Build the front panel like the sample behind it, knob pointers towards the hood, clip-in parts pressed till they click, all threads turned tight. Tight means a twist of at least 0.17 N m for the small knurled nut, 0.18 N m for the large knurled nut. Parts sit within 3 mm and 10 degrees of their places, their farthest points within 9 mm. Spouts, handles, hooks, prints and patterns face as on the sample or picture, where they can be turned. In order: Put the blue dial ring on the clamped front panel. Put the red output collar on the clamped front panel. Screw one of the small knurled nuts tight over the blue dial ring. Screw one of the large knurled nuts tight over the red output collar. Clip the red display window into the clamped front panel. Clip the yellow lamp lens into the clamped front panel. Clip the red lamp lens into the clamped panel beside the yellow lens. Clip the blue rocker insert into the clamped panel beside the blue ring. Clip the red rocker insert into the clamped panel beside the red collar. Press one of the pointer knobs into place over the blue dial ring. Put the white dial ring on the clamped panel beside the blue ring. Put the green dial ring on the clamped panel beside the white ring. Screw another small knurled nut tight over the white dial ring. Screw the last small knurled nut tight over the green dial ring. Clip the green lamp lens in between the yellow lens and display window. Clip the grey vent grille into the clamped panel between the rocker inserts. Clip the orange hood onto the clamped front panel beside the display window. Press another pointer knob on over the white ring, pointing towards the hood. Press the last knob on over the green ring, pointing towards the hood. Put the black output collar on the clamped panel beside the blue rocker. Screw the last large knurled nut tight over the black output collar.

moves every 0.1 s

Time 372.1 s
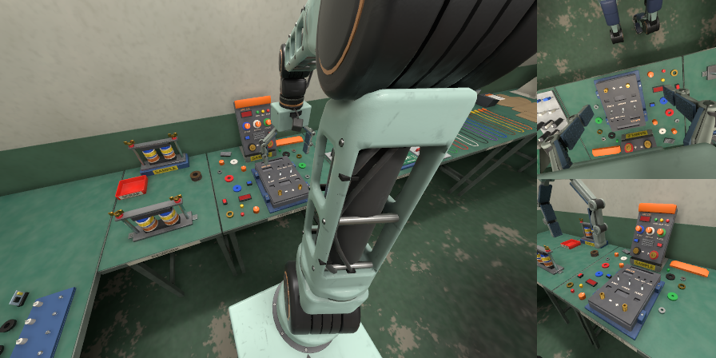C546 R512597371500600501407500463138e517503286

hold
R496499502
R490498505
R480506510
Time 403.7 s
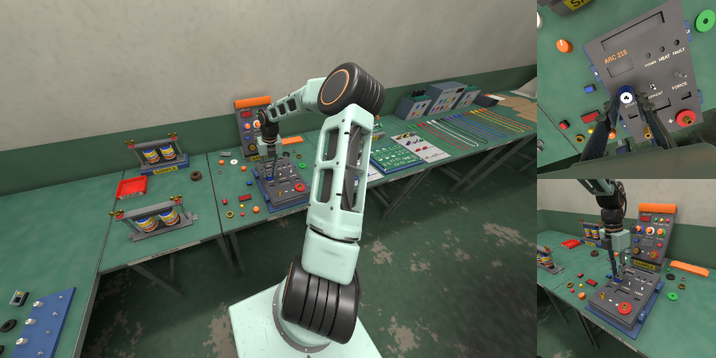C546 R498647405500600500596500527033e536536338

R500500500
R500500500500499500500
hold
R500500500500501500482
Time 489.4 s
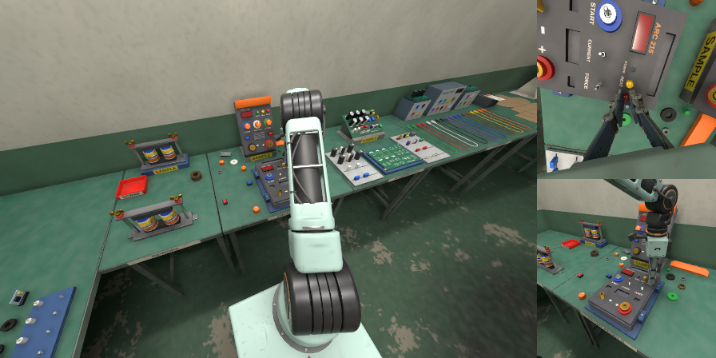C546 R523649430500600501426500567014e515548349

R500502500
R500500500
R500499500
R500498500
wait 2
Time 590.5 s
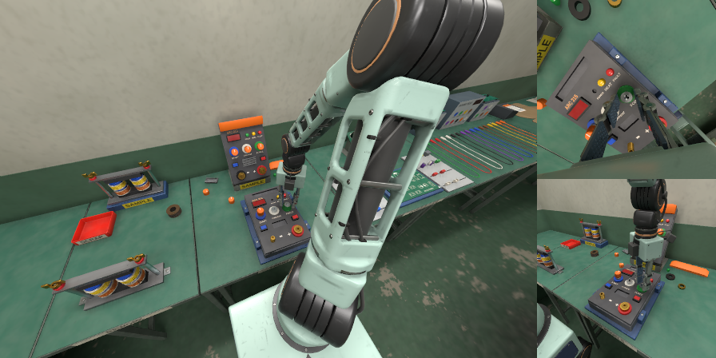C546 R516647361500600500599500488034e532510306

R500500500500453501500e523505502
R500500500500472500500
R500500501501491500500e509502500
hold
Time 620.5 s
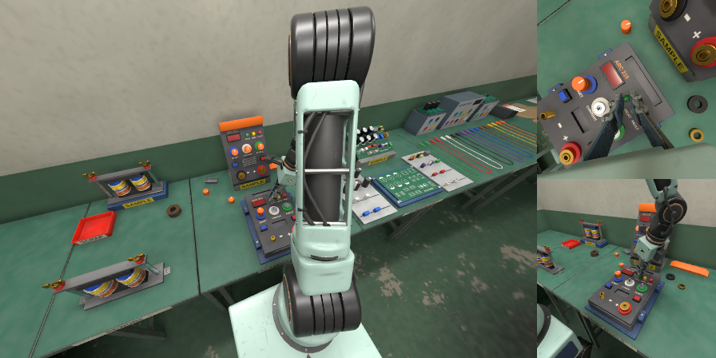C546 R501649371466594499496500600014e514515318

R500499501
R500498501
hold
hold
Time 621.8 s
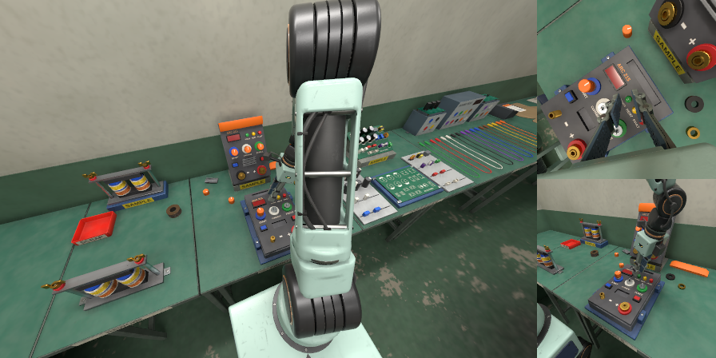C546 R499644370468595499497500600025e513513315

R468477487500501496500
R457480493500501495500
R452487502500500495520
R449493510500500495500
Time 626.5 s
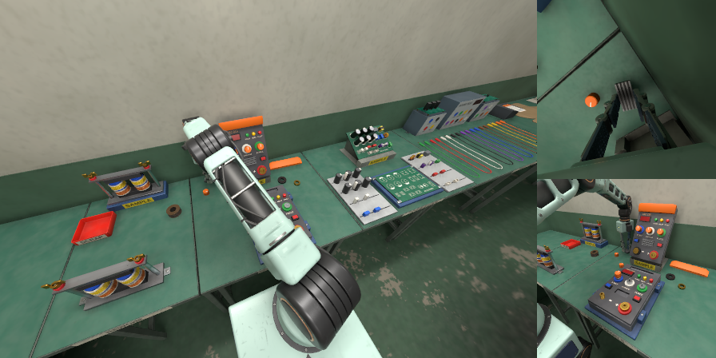C546 R423659410500600500502500600031e464565337

R500477471500497500500
R507475462500496500500
R518475459499496499500
R528477461499495499500
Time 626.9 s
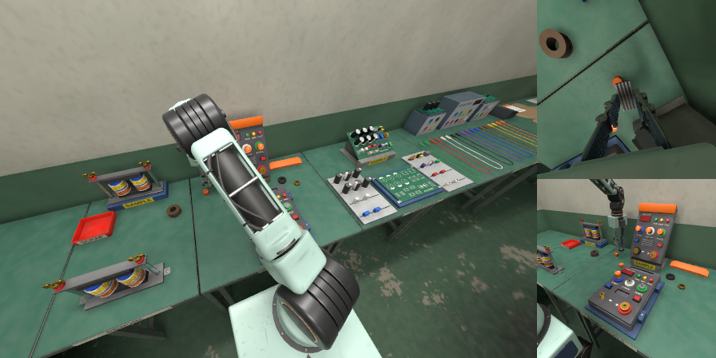C546 R428648394500600501496499600030e465544325

R532479464499495499500
R535480466499496499500
R538482467499496499500
R539483468498495499500
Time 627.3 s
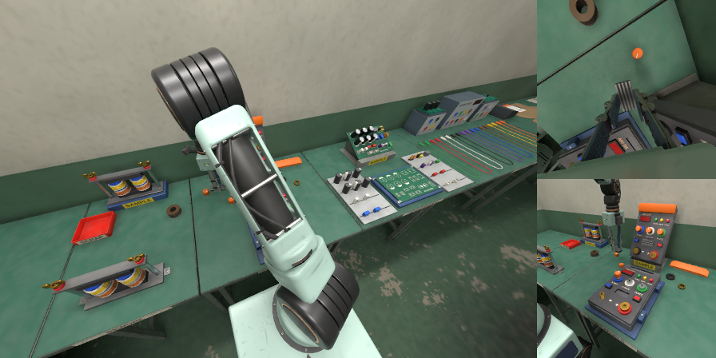C546 R444640379500600501489499599030e474525313

R541484469498495499500
R541486471499496499500
R542487471499496499500
R543488472499496500500
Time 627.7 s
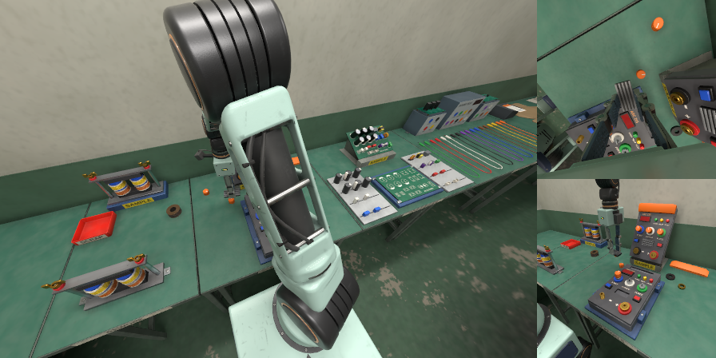C546 R462634366499600501482499598030e487513302

R544489473499496500500
R545491474499495499500
R545494474499495499500
R545497475499496499500
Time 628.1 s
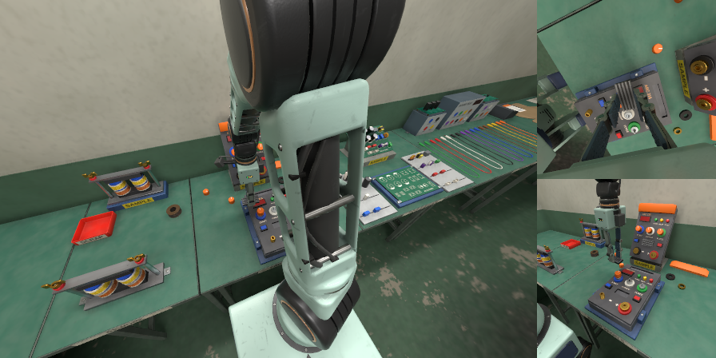C546 R482631354499600500475499597030e501505291

R545500476499496499500
R546507477500496499500
R544515479500495499500
R536523485499496499500
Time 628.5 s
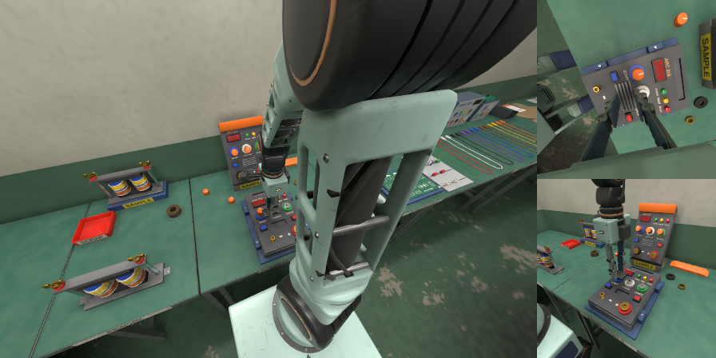C546 R501635344499600500468499595030e511502284

R526529492499497499500
R516527497500498499500
R508519498
R503510499500499500500
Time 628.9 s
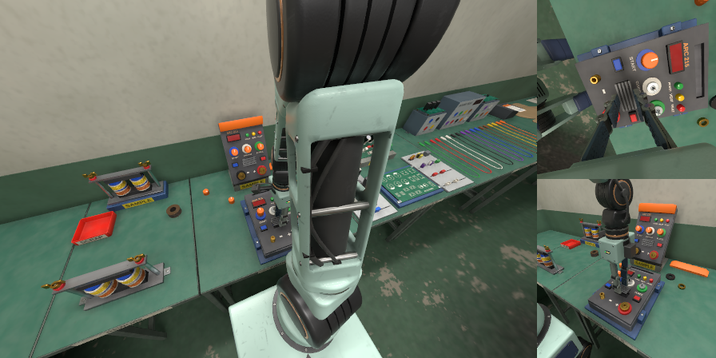C546 R507645342500600500466500594030e508504291

R500504500
hold
hold
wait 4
R500502501
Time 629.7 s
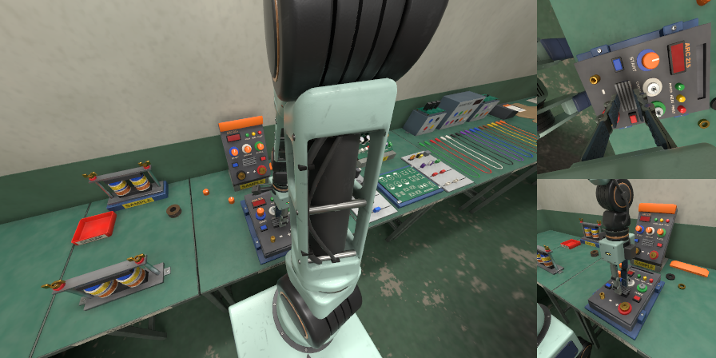C546 R507646342500600500466500594030e508504292

R500505501
R500506501
R500507500
R500507500
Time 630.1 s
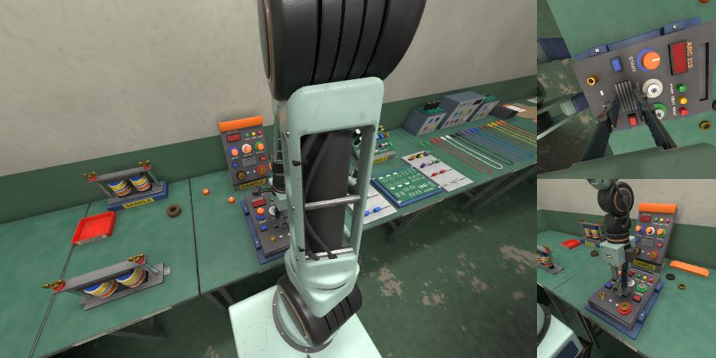C546 R507648343500600500466500594030e506505295

R500508500
R500509501
R500509501
R500511501
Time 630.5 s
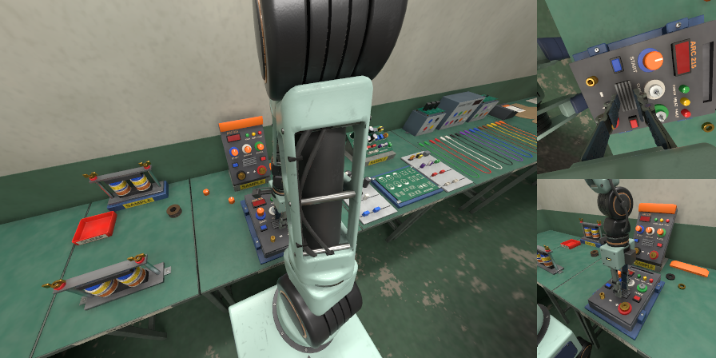C546 R507650343500600500466500594031e505506297

R500512501
R500513501
R500514501
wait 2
R500509501
R500504501
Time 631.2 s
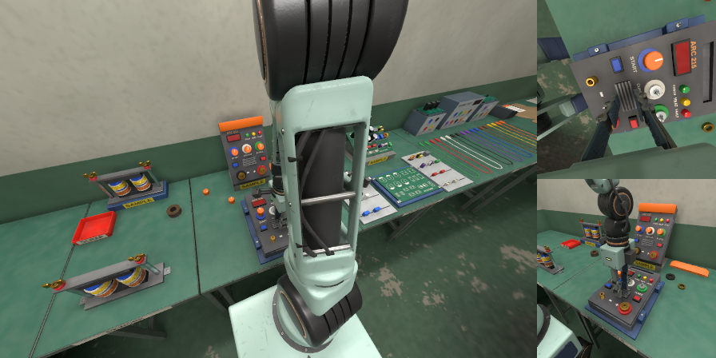C546 R507650343500600500466500594031e505506297

R500502501
R500499501
hold
R500498501
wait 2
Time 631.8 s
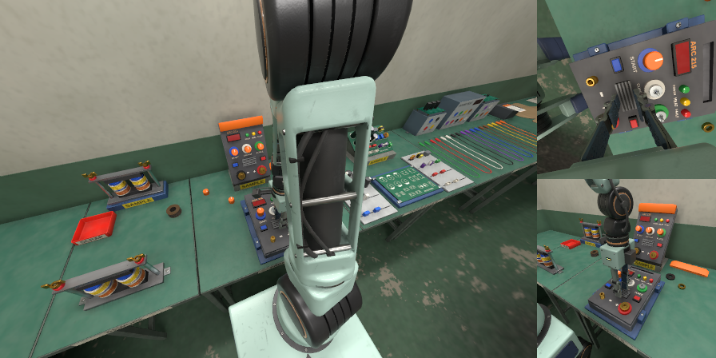C546 R507650342500600500465500594030e506506296

R500498501500500500510
hold
hold
hold
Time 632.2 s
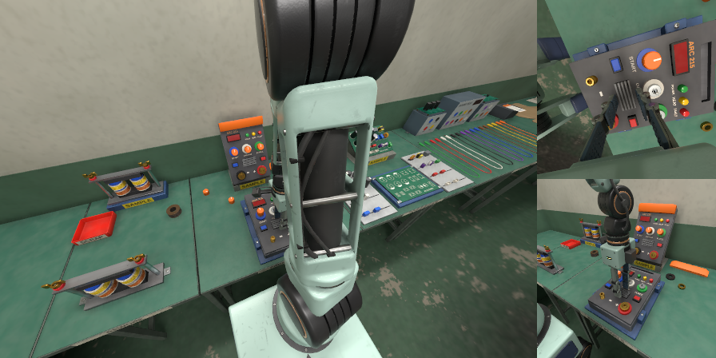C546 R507649343500600500466500594041e506506296

R500500500
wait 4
R500501499
hold
hold
hold
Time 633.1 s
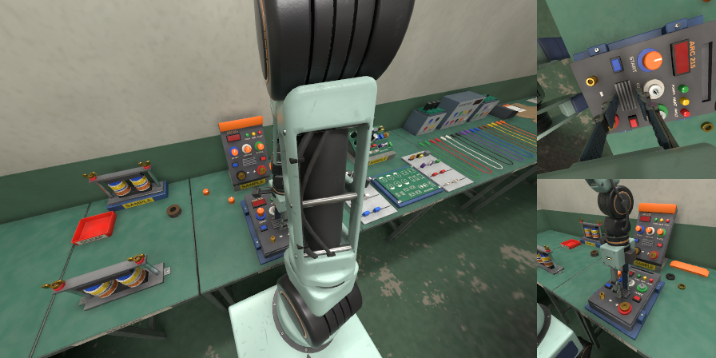C546 R507649343500600500465500594041e506506296

R502492502500499500500
R505484505500496500500
R509479517500490500500
R514480530500484500500
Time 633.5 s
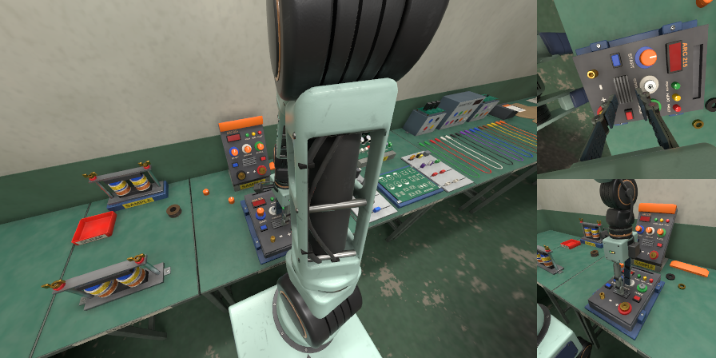C546 R510643346500600500458500591041e508504293

R514485539500481501500
R512491543500481500508
R509496545500482500500
R507499546500482500500
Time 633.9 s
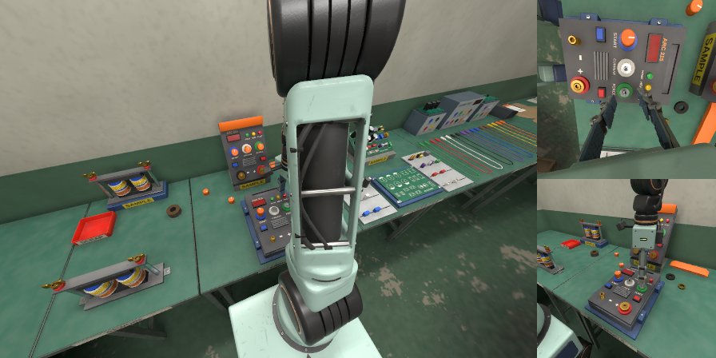C546 R515638364500600500434500575049e508508302

R507500547501481500500
R506502547501481500500
R506503547501481501500
R505504547501481501500
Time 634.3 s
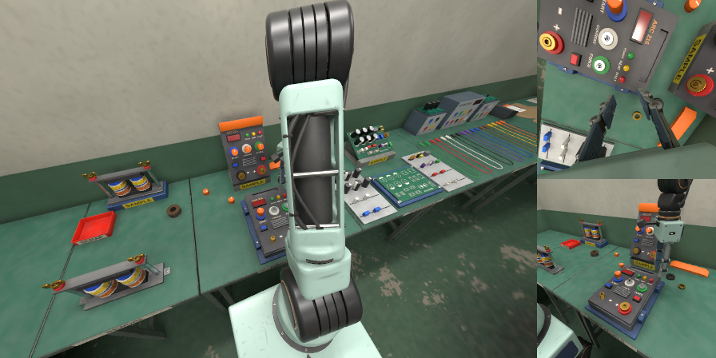C546 R518639385500600499415500553049e508515317

R505504547501481500500
R504505547501481500500
R503506546501481500500
R503507547501481500500
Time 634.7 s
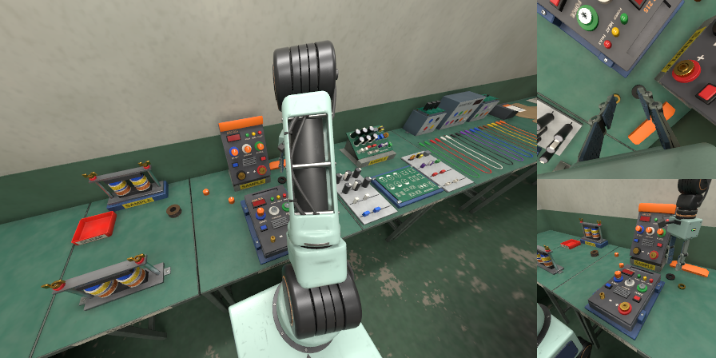C546 R520641406500600499403500526049e510527332

R501509546501482500500
R501510546501482501500
R500511547501481501500
R498513545501482500500
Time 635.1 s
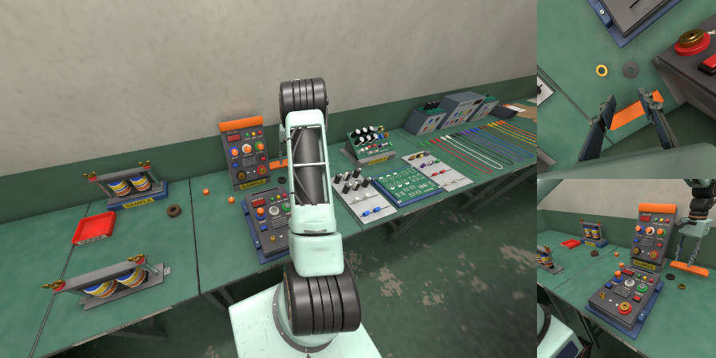C546 R520645426500600499400500497049e514544346

R494515541502483500500
R492517534502485500500
R493515522501489500500
R495512510501491500500
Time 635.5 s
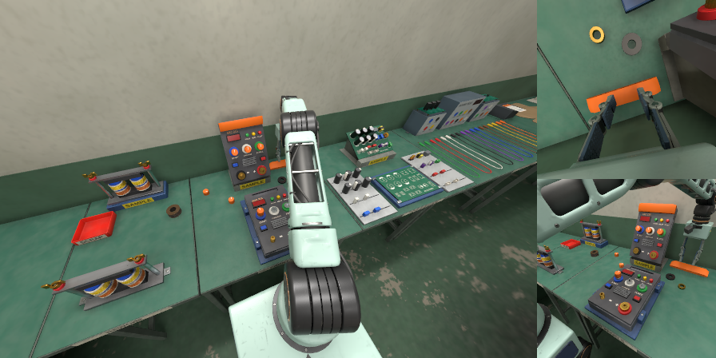C546 R518652440500600499403500475049e516564355

R498506504502477501500
R499501501501459501500
R500499500501451501500
R500500500500446501500
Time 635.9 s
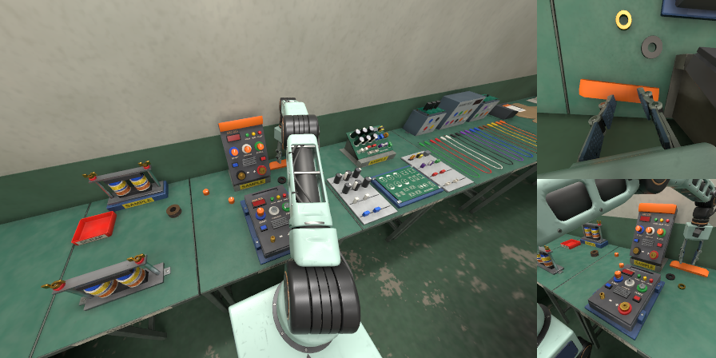C546 R517653441500600500429500430049e517565356

R500499500500445500500
R499500500501447500500
R500499500501447501500
R500500500500453501500
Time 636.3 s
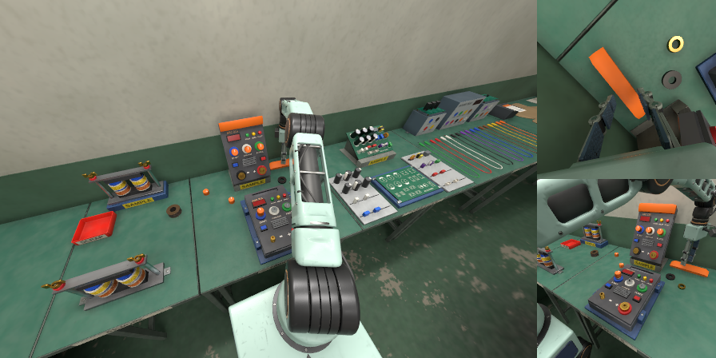C546 R517653441500600500503500400049e520564356

R500501500500471500500
R500501500500490500500
hold
R500500500
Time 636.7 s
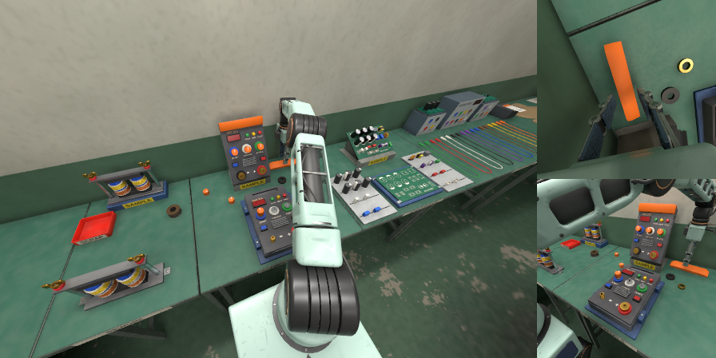C546 R517653441500600500529500404049e521565356

hold
hold
hold
R506503502
R511506503
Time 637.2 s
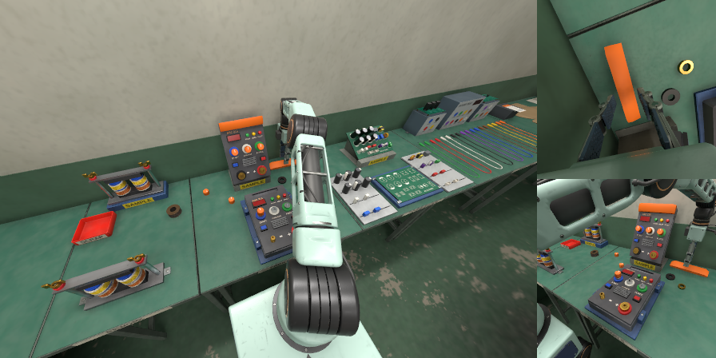C546 R519654442500600500529500404049e522566356

R509512503
R504517502
R502517501
R501513500
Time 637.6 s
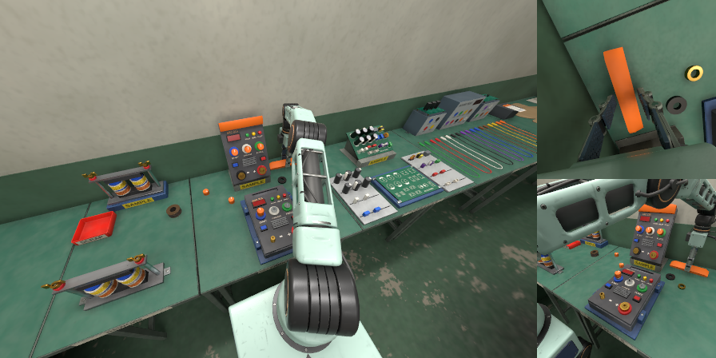C546 R521661443500600500529500404049e523571357

R500507499
hold
hold
hold
hold
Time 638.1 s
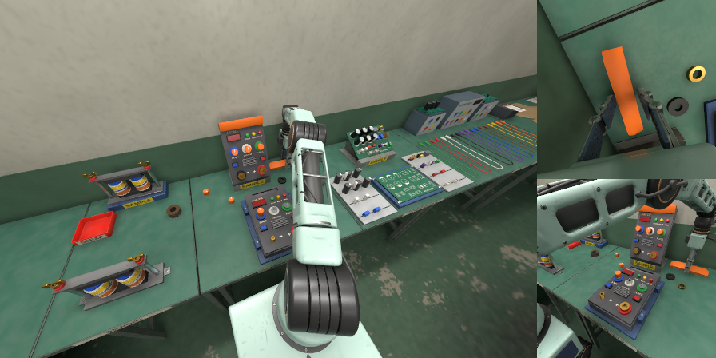C546 R521662442500600500529500404049e523571357

R500500500500500500470
hold
hold
hold
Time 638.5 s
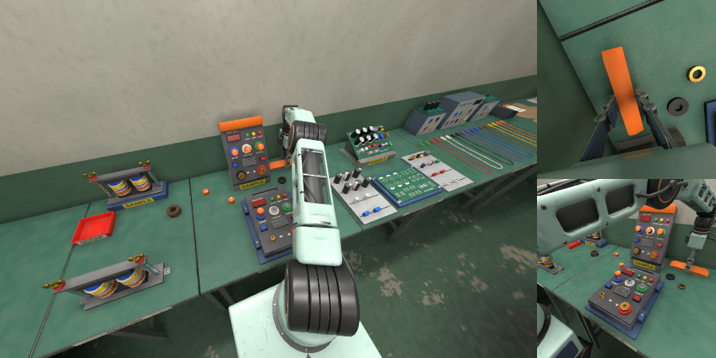C546 R521662442500600500529500404034e523571357

hold
hold
R501496499
R504489498
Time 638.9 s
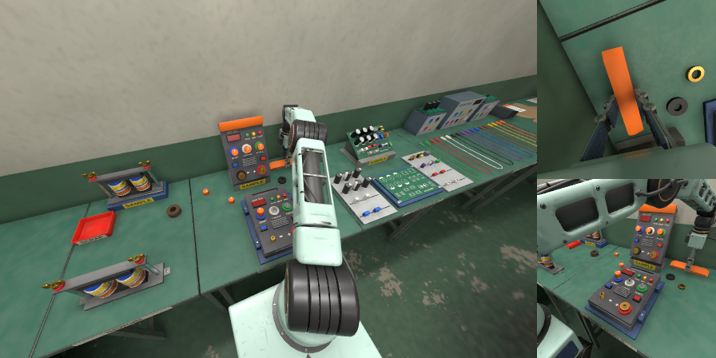C546 R521661442500600500529500404033e523570357

R512481492
R524475482500499500500
R528470473
R524468465
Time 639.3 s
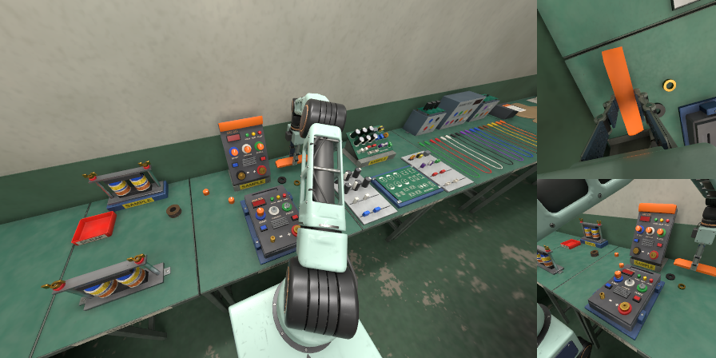C546 R531650433500600501530501404033e528555351

R513470459499499500500e506448470
R502472454
R491477453499499500500
R481481453498499500500
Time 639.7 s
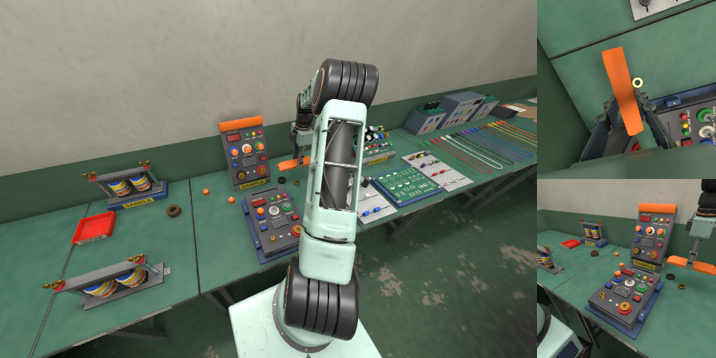C546 R530638414500600502531502405033e529532336

R474486455498499500500
R468491457
R464494459499498500500
R461498462
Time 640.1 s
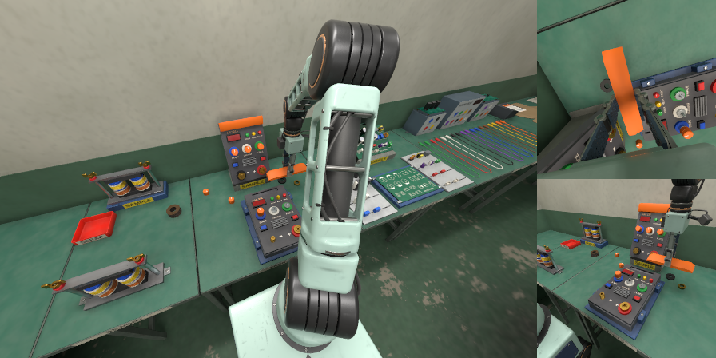C546 R516634395500600501533501406033e524518322

R459503466499499500500
R458509470499499500500
R460514476499499500500
R466519485
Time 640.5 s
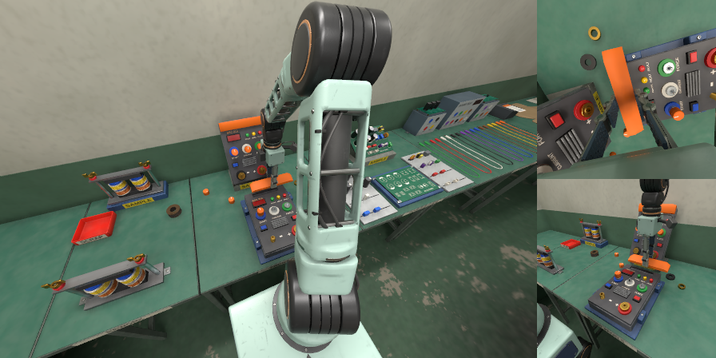C546 R498639383500600500534500406033e517514317

R475520492
R487516498
R496509499
R499504500
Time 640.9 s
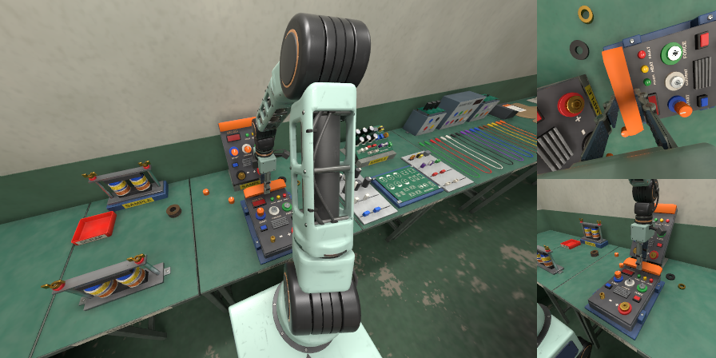C546 R493645382500600500534500406033e513517320

R500500500500499500500
hold
hold
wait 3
R500502500500501500500
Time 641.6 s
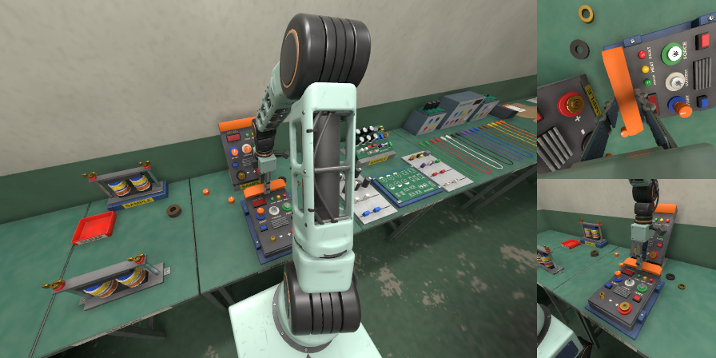C546 R493645382500600500535500406033e513517320

R500505500
R500506500
R500506500
R500505500
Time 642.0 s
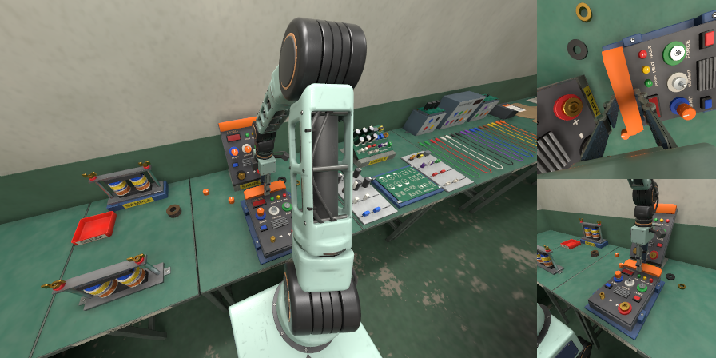C546 R493648382500600500534500406033e513518322

R500505500
hold
hold
hold
R500503500
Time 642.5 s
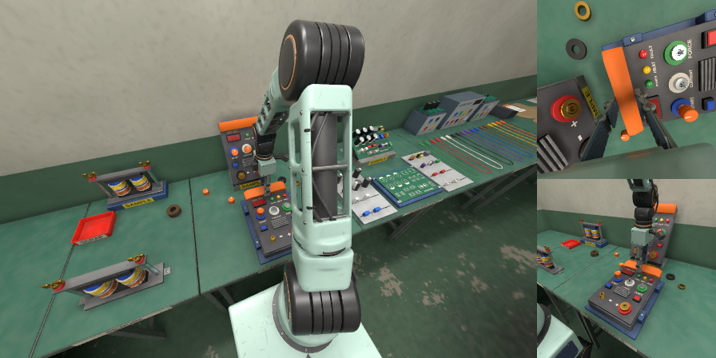C546 R493649382500600500534500406033e513518322

R500507500
R500510500
R500513500
R500515500
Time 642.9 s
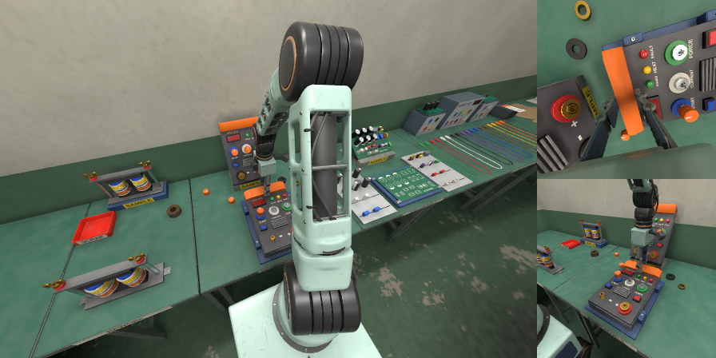C546 R493649383500600500534500406033e513519324

R500516500
R500517500
hold
R500517500
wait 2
R500511500
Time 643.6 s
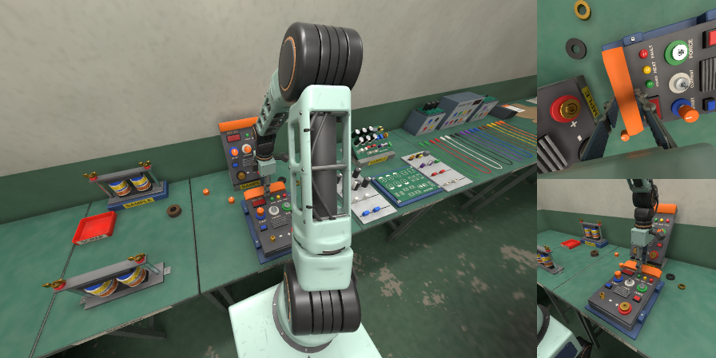C546 R492649383500600500534500406033e513519324

R500505500
R500502500
R500500500
R500499500
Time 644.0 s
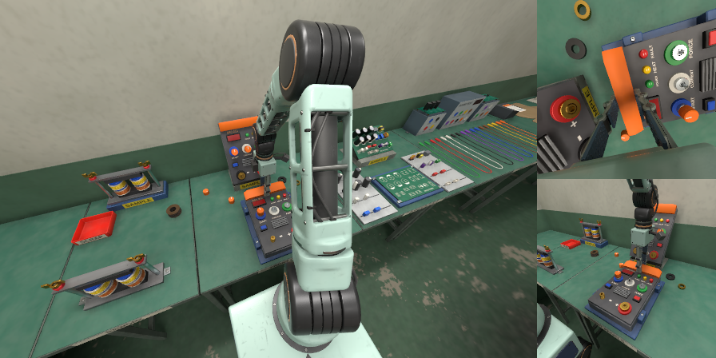C546 R493649382500600500534500406033e513518322

R500498500
hold
hold
R500498500500500500510
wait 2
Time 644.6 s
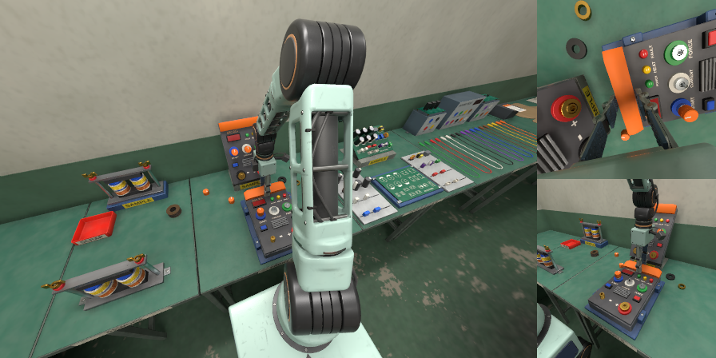C546 R493649382500600500534500406042e513518322

hold
hold
hold
R500493500
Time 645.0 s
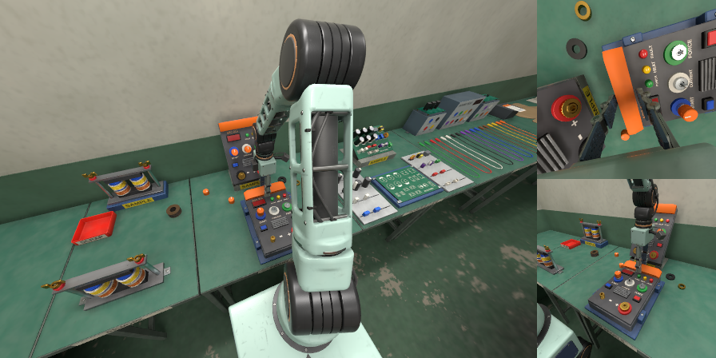C546 R493649382500600500534500406044e513518322

R499484499500501500500
R493478495500506500500
R485476492500510499500
R474480493499514499500
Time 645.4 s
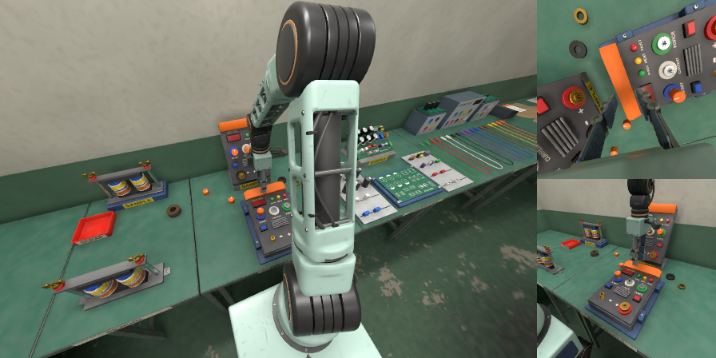C546 R488639380500600501524500403044e512514316

R466487496499517500497
R462492498500518500500
R461494500500518500500
R460496502500518500500
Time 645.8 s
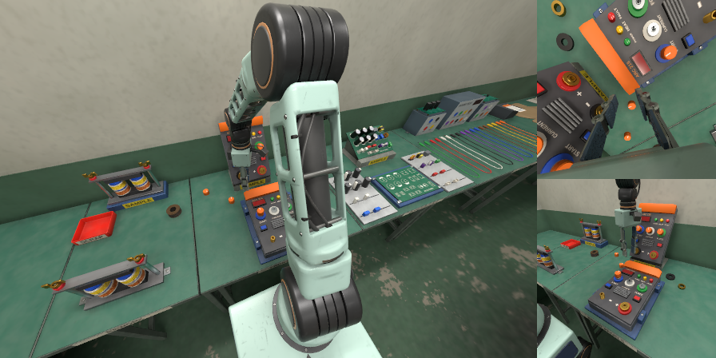C546 R471635379500600500496500400040e504514315

R461499503500518500500
R461500503500518500500
R461501504500518500500
R461503506500518500500
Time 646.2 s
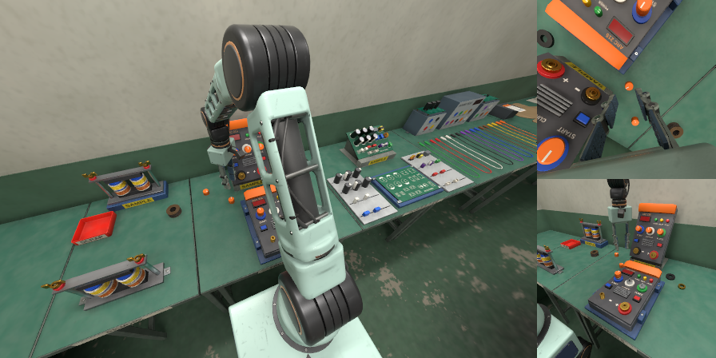C546 R454635381500600500469500405040e495518318

R461505507500518500500
R462507507501518500500
R462508508501518500500
R463511509500518500500
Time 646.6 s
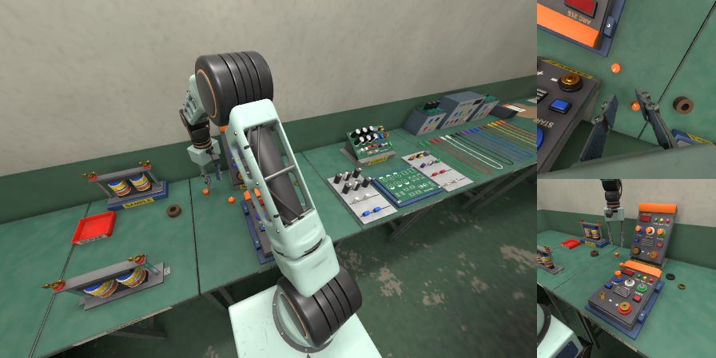C546 R437638384501600500444500417041e484526322

R466514510500518500500
R468518511501518501500
R470522511501518501500
R480526512501517500500
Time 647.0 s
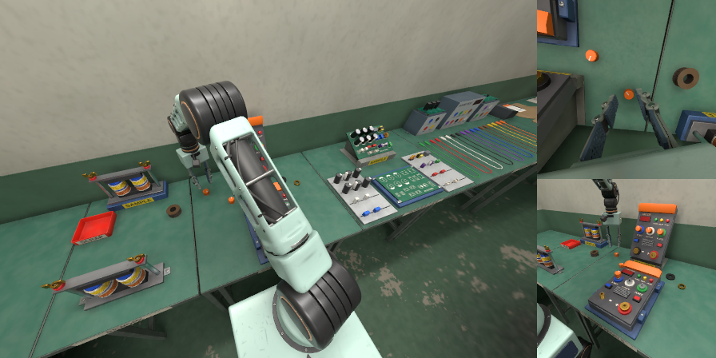C546 R423647389501600499423500436041e473538327

R487527512501515500500
R493522508501510501500
R497515504500505501500
R500507501
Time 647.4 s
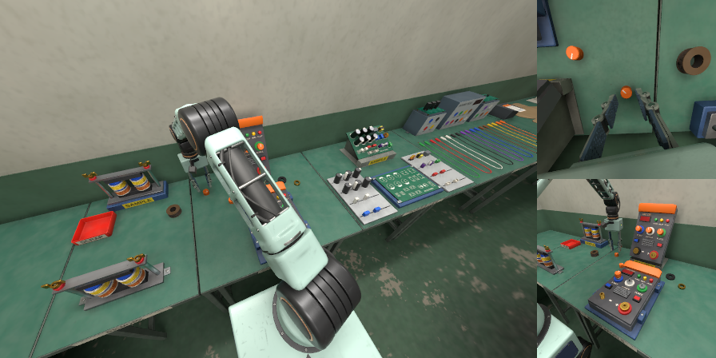C546 R420655392500600499416500446041e468546330

hold
hold
hold
hold
R500506500
